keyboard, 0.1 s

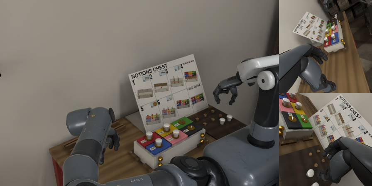R 405 794 1295, 0 100 0, -94 0 34, 39, tips 17 19 123, 26 75 125, 6 75 125, -13 40 66. L -112 727 845, 0 100 1, -43 0 -90, 66, tips 17 -6 124, 27 -88 125, 6 -88 125, -13 -40 67. Base. Camera 936, 0 50 87, 100 0 0

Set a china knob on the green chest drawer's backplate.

R> d1 f18 w1
